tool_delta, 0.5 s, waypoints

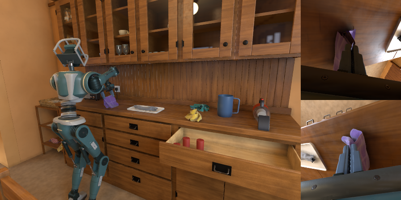R -500 304 1710, 37 90 -25, -74 44 50, 2. L -428 305 1818, 38 89 -25, 73 -45 -51, 3. Base. Camera 599, -1 20 98, 100 3 0

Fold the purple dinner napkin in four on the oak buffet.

R502547504496500500498 L499454503504500500501 B500500500
